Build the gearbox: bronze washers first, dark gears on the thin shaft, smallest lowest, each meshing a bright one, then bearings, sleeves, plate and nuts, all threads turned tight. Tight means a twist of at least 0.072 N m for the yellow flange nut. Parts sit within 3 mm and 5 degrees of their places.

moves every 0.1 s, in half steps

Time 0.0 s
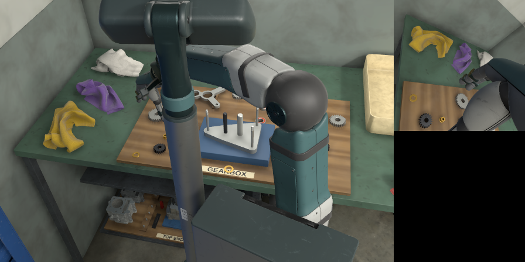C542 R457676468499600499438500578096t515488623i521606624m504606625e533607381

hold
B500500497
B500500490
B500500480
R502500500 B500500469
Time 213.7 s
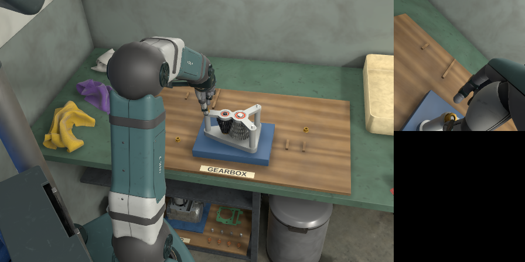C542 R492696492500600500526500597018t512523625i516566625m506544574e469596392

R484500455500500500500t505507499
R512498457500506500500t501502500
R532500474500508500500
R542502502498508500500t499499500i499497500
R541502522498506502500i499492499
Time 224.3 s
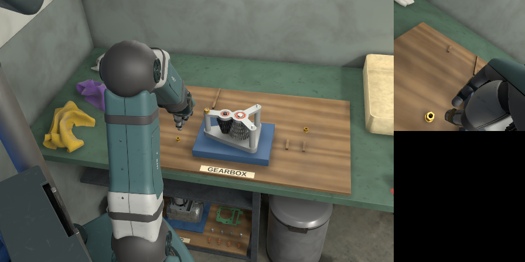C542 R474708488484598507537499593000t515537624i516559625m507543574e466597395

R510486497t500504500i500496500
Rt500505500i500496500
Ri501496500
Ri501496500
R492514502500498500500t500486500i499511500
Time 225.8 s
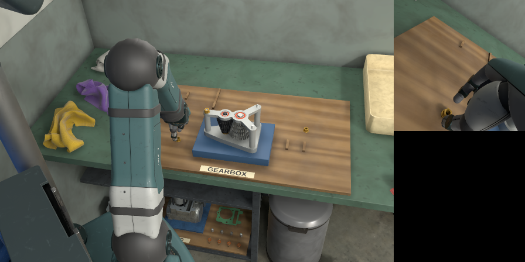C542 R469720490484598506533500594013t515527625i516567626m507543574e465600403

R502518504
R500520500
R500520498
R500514500
hold
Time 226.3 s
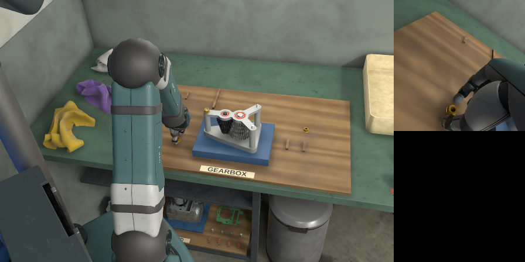C542 R469724491484598506533500594013t515527625i516567626m507543574e466602407

R500502500
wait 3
Rt500507500i500494500
hold
Rt500507500i500494500
Rt500506500i501494500
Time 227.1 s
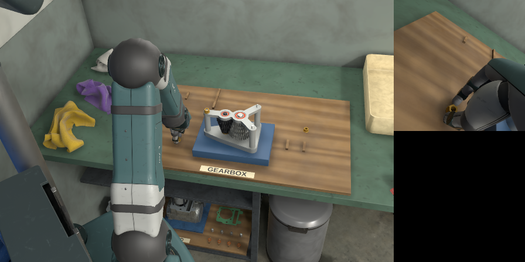C542 R469725491484598506533500594004t515533625i516561626m507543574e466603407

Rt500506500i501494500
Rt500502499i500497499
Rt500506498i500494498m500500499
Rt501509496i501492496m500500497
R500498500t501509497i501492497
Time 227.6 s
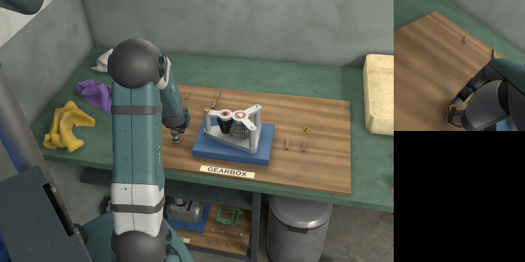C542 R469725491484598506533500594001t515535625i516559626m507543573e466603407

R500492500t501510497i501491497m500500497
R500486500t501509498m500500497
R502482498m500500497
R502474498
R504462498500502500500m500500497
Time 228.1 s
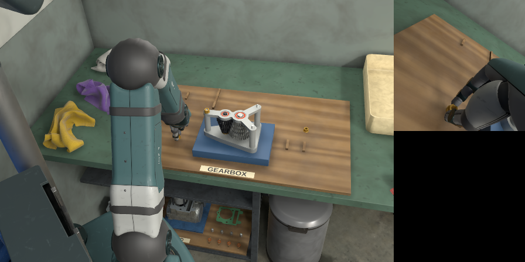C542 R469722490484598506533500594001t515535625i516559625m507543569e466601404

R514444495500504500500
R535426488500508500500
R551416481500512500500m500500497
R557412475500514500500
R565416476498516500500
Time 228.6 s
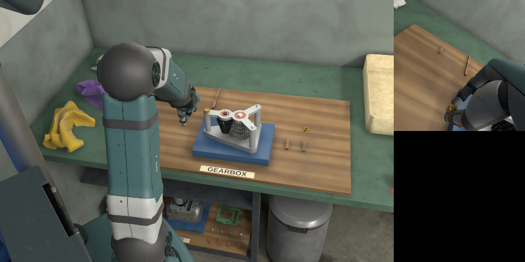C542 R478702487484598508540499591001t515535625i516559625m507544565e466594389

R573422478498518500500m500501498
R585442477500520500500
R598470471500522500500
R606492466498524500500
R608500462500526500500
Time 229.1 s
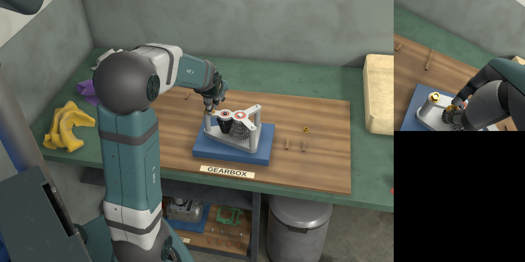C542 R500690480485598510557500582002t515535625i516559625m507545563e467592379

R607502456500526500500
R603502452500524498500
R591508455500522498500
R568516462500516500500
R544518474498510500500
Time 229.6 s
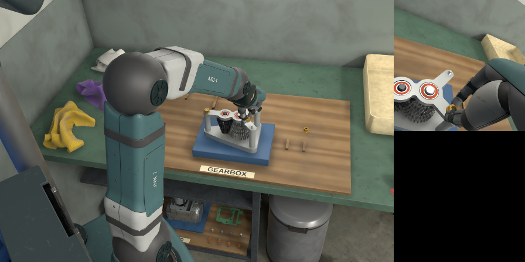C542 R523691470487598513573500569002t515535625i516559625m507545563e471592378

hold
hold
hold
hold
hold
R500502500
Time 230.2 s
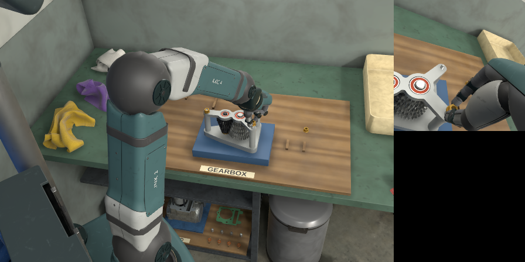C542 R526692469488598512574500568002t515535625i516559625m507545563e472593379

R500504500
R500508500
R500508500
R500508500
R500508500
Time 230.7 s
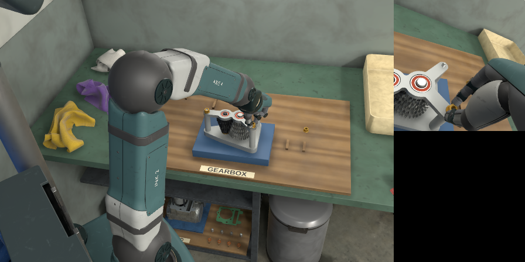C542 R526694469488598512574501568002t515535625i516559625m507545563e472593380

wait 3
Rt501507498i501494498
Rt500502499i500498499
Rt500499500i500501500
Rt500497500i500503500
Rt500495500i499505500
Rt500492500i499508500m500500502
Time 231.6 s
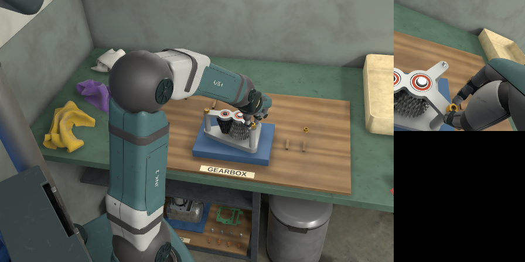C542 R526695469488598512574501568006t515532625i516562625m507545563e472593380

Rt500494500i500505500m500499507
Rt500497500m500499505
hold
Rm499499504
R500500500500498498500
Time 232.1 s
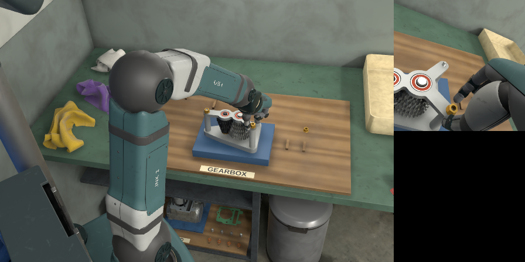C542 R526695469488598512574500568013t515527625i516567625m506543570e472593380

R500500502496492494500
R500500504492484492500m500500502
R498500504489478489500m500501502
R498500502489476487500
R498500502491478487500
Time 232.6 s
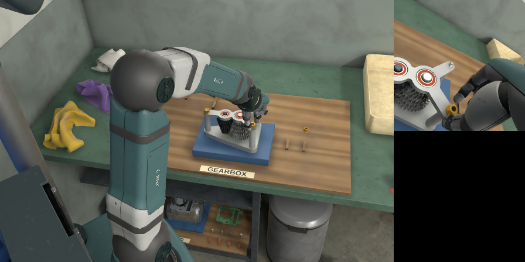C542 R526695469495600504563500578013t515527625i516567625m506543573e473593381

R498500502493480490500
R498500502494486494500m500500501
hold
hold
hold
R502500498
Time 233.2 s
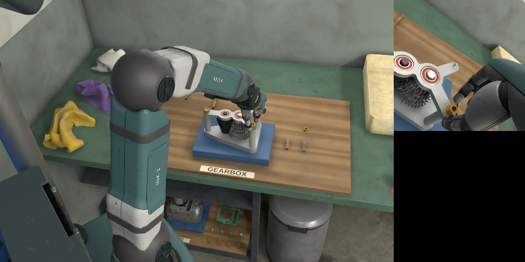C542 R525695469500600500555500584013t515527625i516567625m506543574e473593382

R515500489500504500500
R525500485500506500500
R522500509
R506500534500496500500
R482500535500492500500
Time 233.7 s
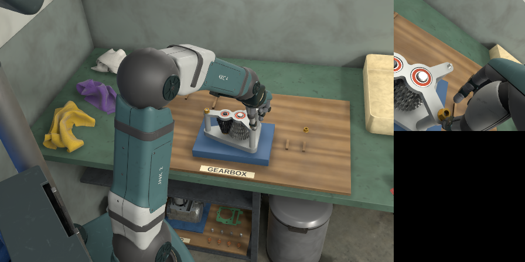C542 R529695471500600500556500583015t514525625i516567625m506543574e475594384

R463500518500490500500
R456500492t507506499
R466500468t506508499
R493500454502504500500t502503499
R516500459502508500500
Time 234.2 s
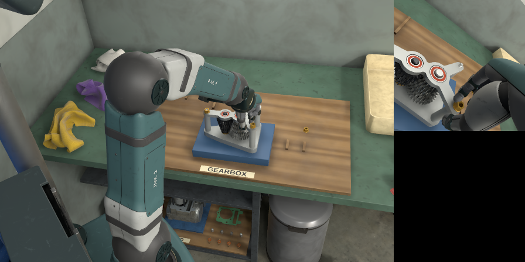C542 R522695467500600501554499584014t516528624i516571626m506543574e471592379

R537502484500510500500t499499500
R546502507498508502500i499492499
R534500530498502500500i499492499
R511500547500496500500i500498499
R484500537500492500500
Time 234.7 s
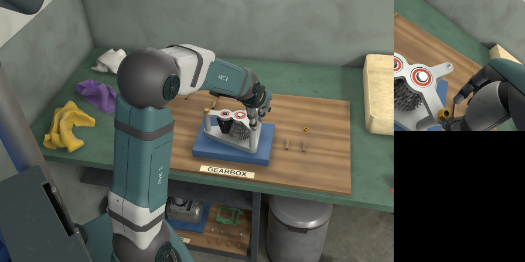C542 R529695472500600500556500583016t511523625i515565625m506543574e475594384

R463500518500490500500i500501500
R456500492t507506500
R466500468t507508500
R493500454502504500500t502503500
R516500459500508500500
